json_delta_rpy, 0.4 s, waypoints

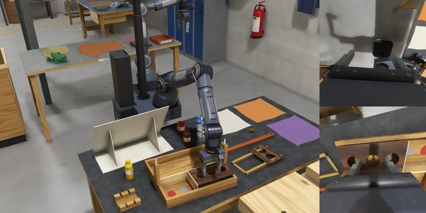R 24 -748 80, 0 0 -100, -100 5 0, 69. L 407 271 483, 0 0 -100, 0 -100 0, 110. Base. Camera -620 -1711 1060, 33 81 -48, 92 -40 -4

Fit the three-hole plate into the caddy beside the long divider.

{"right": {"position": {"x": 0.1, "y": 0.4, "z": -5.7}, "grip": 0.57}, "left": {"position": {"x": 0.1, "y": 0.1, "z": -0.1}, "rotation": {"roll": -0.1, "pitch": 0.0, "yaw": 0.0}}, "base": {"forward": 0.1, "left": 0.0, "turn_left": 0.0}}
